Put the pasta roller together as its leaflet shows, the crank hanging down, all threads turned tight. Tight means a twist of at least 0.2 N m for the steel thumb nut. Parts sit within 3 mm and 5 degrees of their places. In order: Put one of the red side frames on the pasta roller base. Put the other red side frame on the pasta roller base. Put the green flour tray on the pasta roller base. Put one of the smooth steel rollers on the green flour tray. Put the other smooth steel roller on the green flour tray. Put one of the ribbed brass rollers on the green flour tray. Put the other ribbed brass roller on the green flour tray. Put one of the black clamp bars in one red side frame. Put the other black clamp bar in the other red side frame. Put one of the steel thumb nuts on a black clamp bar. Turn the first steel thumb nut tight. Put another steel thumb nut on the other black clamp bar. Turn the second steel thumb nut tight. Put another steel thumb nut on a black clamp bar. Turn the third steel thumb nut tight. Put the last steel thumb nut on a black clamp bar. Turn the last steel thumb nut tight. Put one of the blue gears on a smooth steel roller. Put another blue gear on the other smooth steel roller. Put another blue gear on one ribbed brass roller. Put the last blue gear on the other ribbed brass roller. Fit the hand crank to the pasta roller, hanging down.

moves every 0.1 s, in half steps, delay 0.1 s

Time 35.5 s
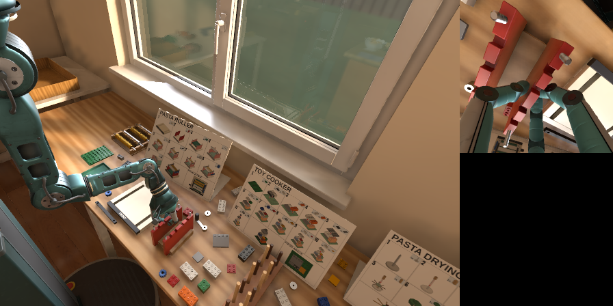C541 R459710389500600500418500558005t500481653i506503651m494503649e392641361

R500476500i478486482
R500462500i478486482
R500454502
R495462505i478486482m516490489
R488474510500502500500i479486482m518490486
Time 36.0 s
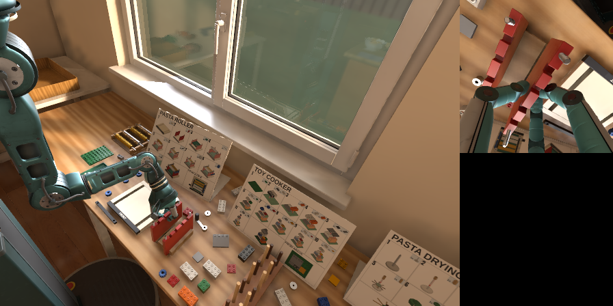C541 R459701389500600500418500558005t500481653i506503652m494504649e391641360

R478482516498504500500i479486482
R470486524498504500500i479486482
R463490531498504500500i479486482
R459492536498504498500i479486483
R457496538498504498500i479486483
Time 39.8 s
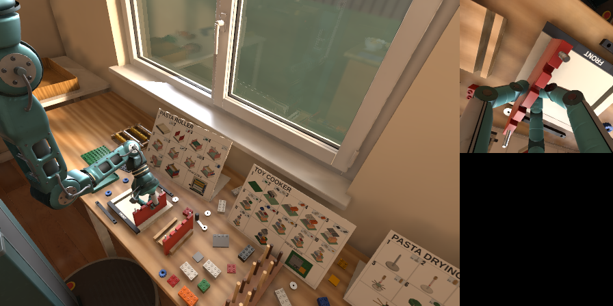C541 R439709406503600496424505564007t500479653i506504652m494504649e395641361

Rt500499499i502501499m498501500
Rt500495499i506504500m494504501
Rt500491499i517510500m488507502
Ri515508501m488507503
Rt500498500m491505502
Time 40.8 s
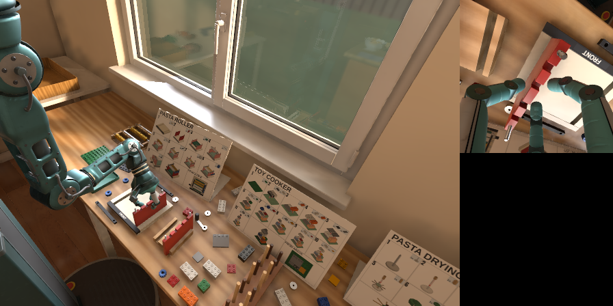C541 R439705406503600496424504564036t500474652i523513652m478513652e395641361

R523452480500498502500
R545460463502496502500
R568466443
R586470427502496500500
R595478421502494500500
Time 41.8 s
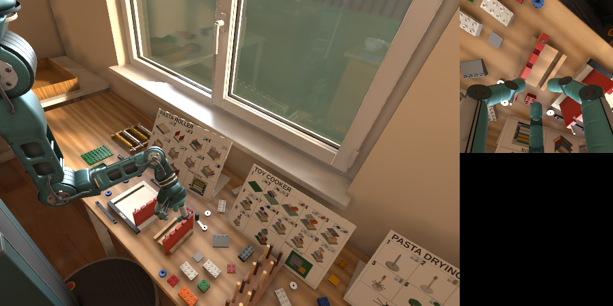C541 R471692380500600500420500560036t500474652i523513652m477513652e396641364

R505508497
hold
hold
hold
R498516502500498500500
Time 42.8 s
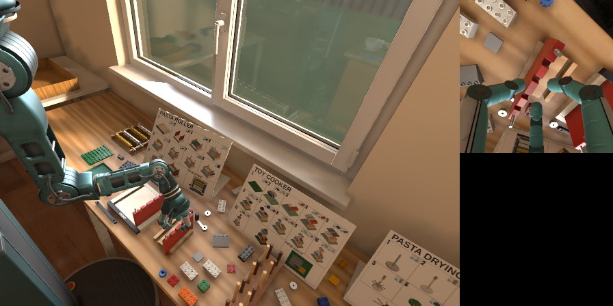C541 R471705380499600500418499558036t500474652i523513652m477513652e397641364

R500526500
R498520500
hold
R500502500
hold
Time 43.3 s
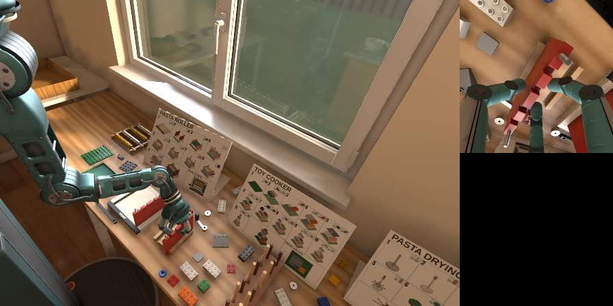C541 R471710380499600500418499558036t500474652i523513652m477513652e397641365

hold
R500500500t500504500i496498500m504498500
hold
Rt500504500i496498500m504498500
Rt500504500i496498500m504498500
Rt500504500i496498500m504498500
Rt500505500i496498500m504498500
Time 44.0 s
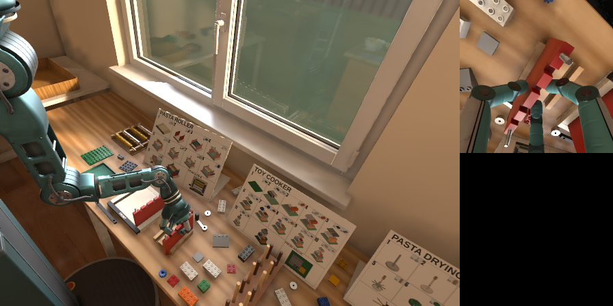C541 R471710380499600500418499558025t500479652i518511652m482510652e397641365

Rt500505500i496498500m504497500
Rt500505500i496498500m504498500
Rt500499500i496497500m501500500
Ri495497500
Ri495497499
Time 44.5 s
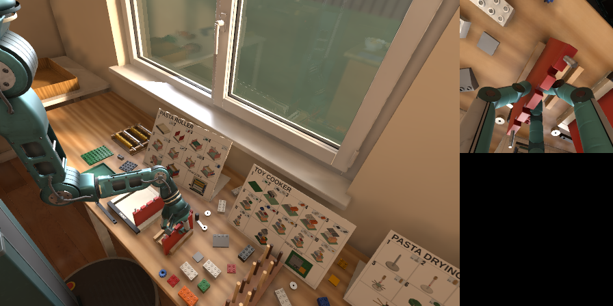C541 R471710380499600500418499558018t500482653i515508653m485508653e397641365

Ri494497499
Ri494497500
hold
Ri494497499
Rt500506497i493496495m506497497
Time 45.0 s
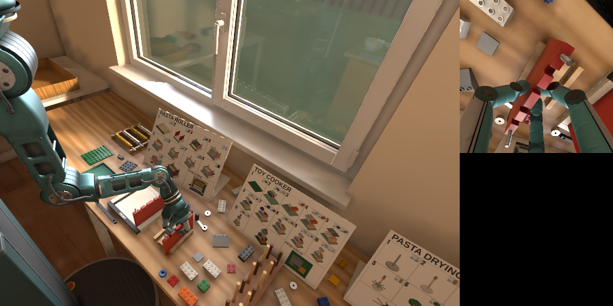C541 R471710380499600500418499558015t500480653i509505654m485508653e397641365

Rt500514493i484490488m516491491
Rt500522489i476486480m524486484
R500494500t500523488i475485479m521488485
R500482500i476486481m517490488
R500468500i477486482m516491489
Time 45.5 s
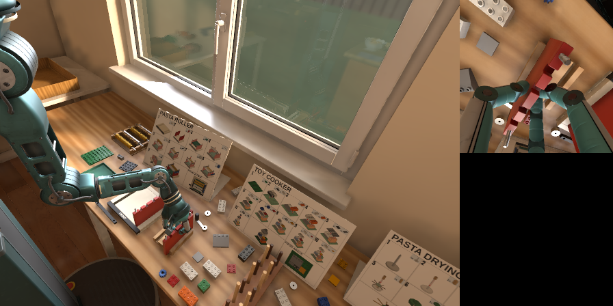C541 R471709380499600500418499558005t500481652i505503651m494503648e397641364

R500458500i478487482m517490487
R497440503500510500500i477486481
R490422510498528500500
R480422518498546498500
R472440526500556500500
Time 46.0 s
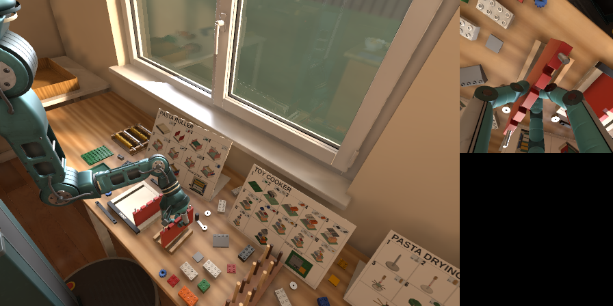C541 R470696381500600500424500565005t500480652i505503651m494503648e397641365

R467456530500556500500
R469468528500550500500
R485478530503542495500
R514482540508532483500
R535482557514528474500
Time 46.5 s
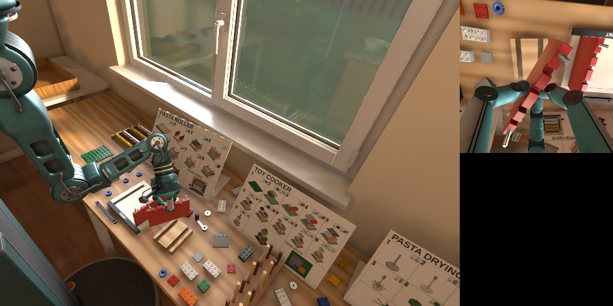C541 R464685389504600501464500593005t500480652i505503651m494503648e402641368

R545484575523532468500
R542486587534538469500
R531490591542542475500
R516494585546546486500
R503496580548548494500
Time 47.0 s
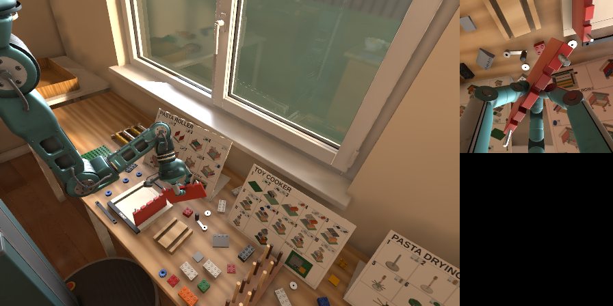C541 R474682411533592522495478597005t500480652i505503651m494503648e407640373

R494498572549550501500
R483500566547550508500
R475500558546552516500
R468500552542554522500
R461502545537554527500
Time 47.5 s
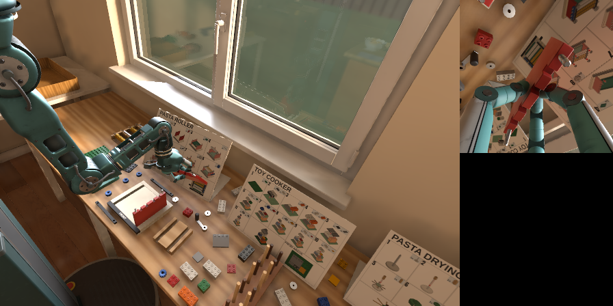C541 R471682430543581540541443571005t500480652i505503651m494503648e407640375

R453504537532552532500
R447504527527554537500
R440504522522554542500
R431506514514552546500
R423508504508550547500
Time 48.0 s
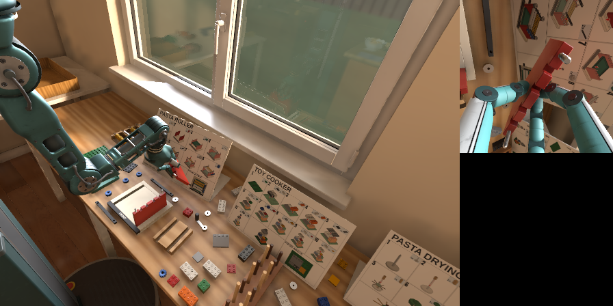C541 R457684439537584539584452525005t500480652i505503651m494503648e405640374

R418510492500548547500
R410512480490546547500
R406514469482542545500
R407516457477538540500
R414516452474532533500
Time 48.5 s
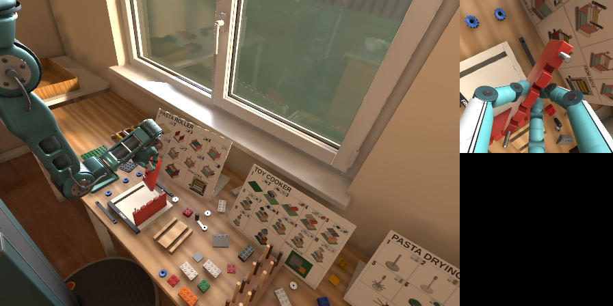C541 R432688434511597520599491485005t500480652i505503651m494503648e400641369

R430514454474524525500
R448516468480524516500
R459522491488532510500
R465528509495540505500
R472530514500544502500
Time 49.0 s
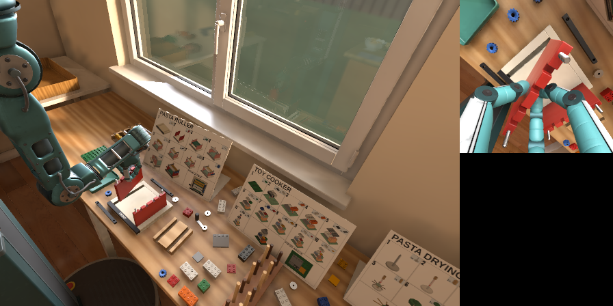C541 R417693426497600502592503462005t500480652i505503651m494503648e396641364

R481530512502538500500
R490526508502526500500
R497518505500516500500
R500508502
hold
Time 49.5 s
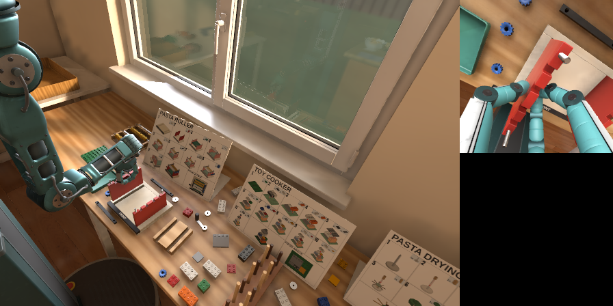C541 R412701428497600501577503436005t500480652i505503651m494503648e394641359

hold
hold
R500498498502500500500
R500502498502498498500
R500506498502498498500
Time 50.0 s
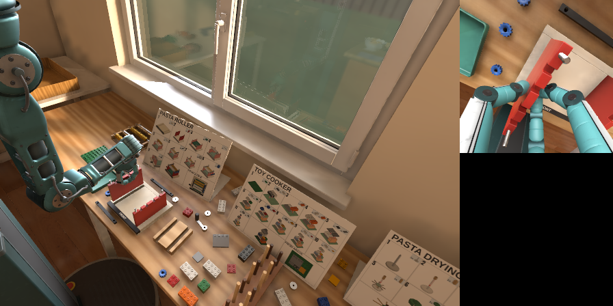C541 R412702428497600502577504436005t500480652i505503651m494503648e393641359

R500508498502498498500
R500508498
R500508498502500498500
R500508498
R500508498
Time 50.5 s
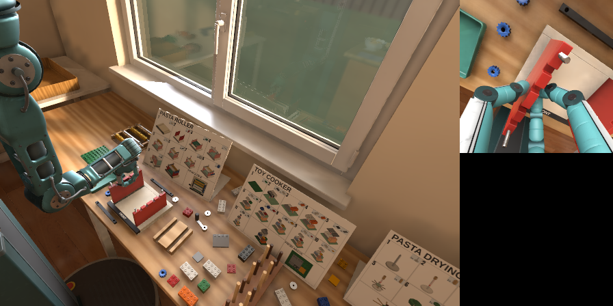C541 R412705428499600504578504437005t500480652i505503651m494503648e393641358

R500508500
R500508500
R500508500
R500508500
R502510502
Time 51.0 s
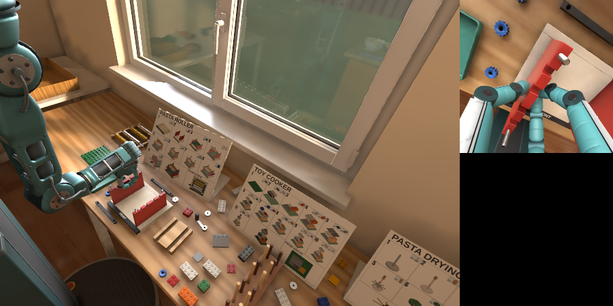C541 R412707428498600504578504437005t500480652i505503651m494503648e393641358

R503512503
R503508503
hold
hold
R498500500t500518492i482490487m513493491
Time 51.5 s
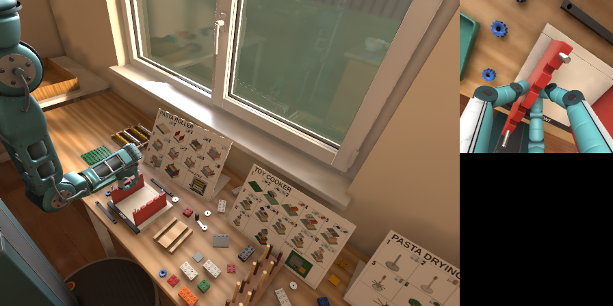C541 R413709428499600504578504437005t500480652i505503651m494503648e393641359

Rt500506497i494496496m505497497
Rt500499500i501500500m499500500
Rt500499500m499501500
Rt500499500i501501500m498501500
Rt500498500i502501500m498501500
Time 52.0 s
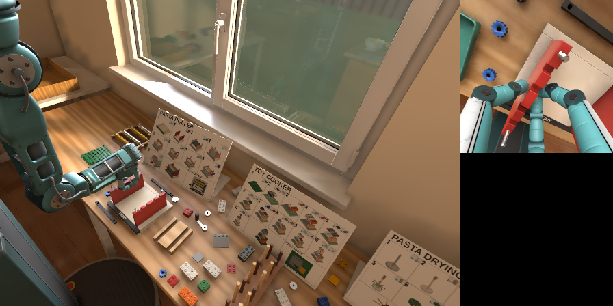C541 R412709428499600504578504437009t500478653i507504652m493504649e393641359

Rt500495499i507504500m494504501
Rt500491499i517510500m489507503
Rt500494499m488507503
Rt500499500i510506501
R500498500t500503501i503502501m495503502
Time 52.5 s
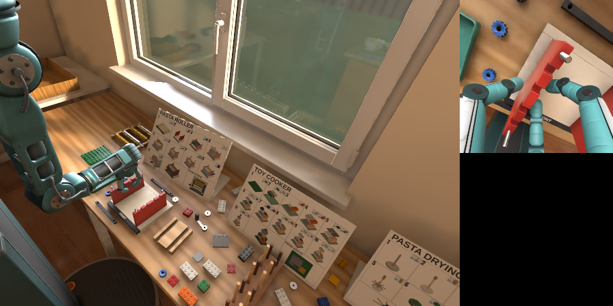C541 R412709428499600504578504437034t500470652i522512652m482511651e393641359

R500486498t500504500m497502501
R500472498500498500500
R500456500500496500500t500501500
R498446502500490500500
R490448506498464500500
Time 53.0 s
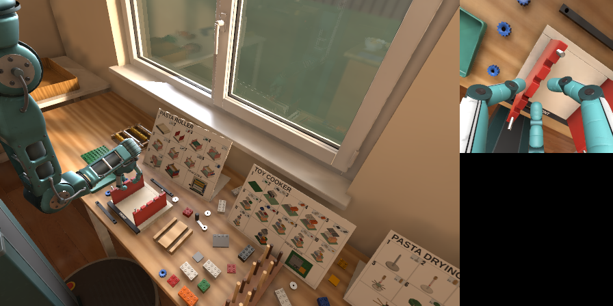C541 R412701428499600505580504440036t500474653i523513653m478513652e393641358

R481458510497438497500
R477472513497426497500
R473486519498424498500
R474496535505430495500
R476502554512436490500
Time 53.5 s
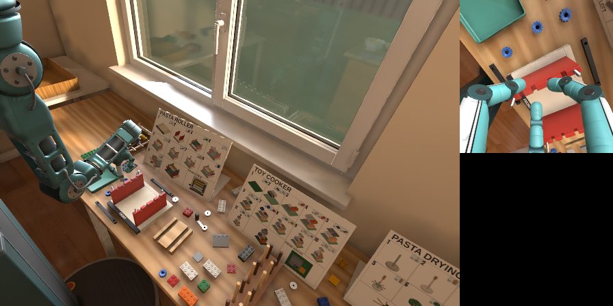C541 R406694433500600504600500500036t500474653i523513653m478513652e399641369

R470508569520432486500
R463514576524422483500
R458518571523416480500
R458518560521414478500
R457518548517412477500
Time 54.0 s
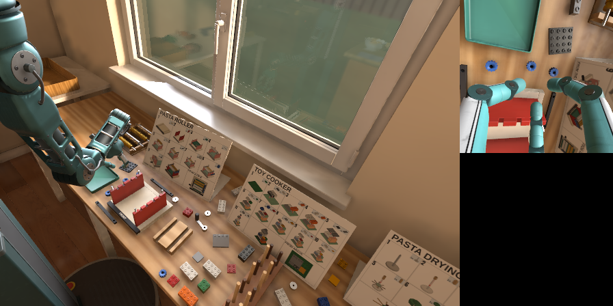C541 R396698452506596526573478564036t500474653i523513653m478513652e398639382

R458518534513410476500
R458520522509408477500
R459520511503410476500
R462520498499410477500
R464520488495410478500
